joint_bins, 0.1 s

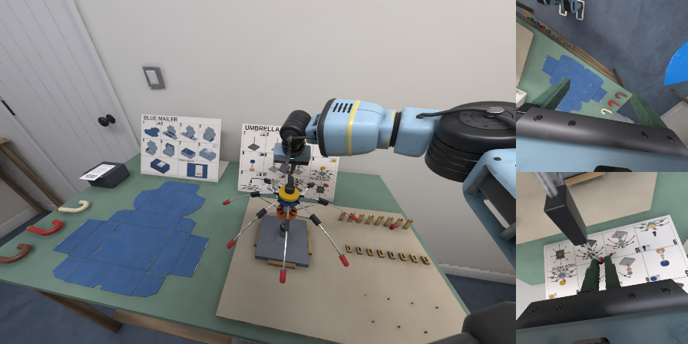R joints 130 30 -114 77 -94 69 -109, 668 -239 991, 35 -14 -93, 38 93 0, 11. L joints 17 122 36 87 124 -115 17, 373 465 1292, 0 0 -100, 0 100 0, 110. Torso joints 432. Base. Head -12 36. Camera 188 -19 1357, 79 -17 -59, -21 -98 0

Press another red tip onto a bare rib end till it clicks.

127 129 129 127 131 128 125 13 128 128 128 128 128 128 128 255 128 128 128 128 128 128
